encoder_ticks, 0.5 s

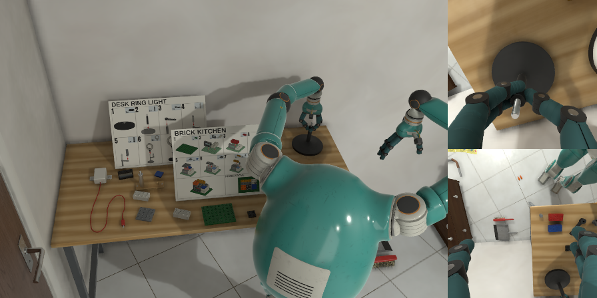R joints 112 66 -75 109 114 -95 -57, 396 -158 327, 0 -2 -100, -59 81 -1, 126, tips 0 -75 146, 12 74 147, -12 74 147. L joints 95 39 -98 39 115 -76 -62, 631 246 113, 0 -6 -100, -22 97 -6, 3, tips 0 10 145, 12 -4 145, -12 -15 146. Torso joints 482. Base. Camera -1008 -128 1416, 67 33 -67, 47 -88 3
3320,2797,1194,3290,3344,963,1394,126,0,-75,146,12,74,147,-12,74,147,3132,2492,935,2491,3359,1180,1344,3,0,10,145,12,-4,145,-12,-15,146,482,0,0,2048

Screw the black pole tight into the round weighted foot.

3318,2795,1193,3288,3343,964,1393,126,0,-75,146,12,74,147,-12,74,147,3102,2373,1024,2240,3300,1078,628,0,0,-12,133,12,-3,145,-12,14,130,483,0,0,2048
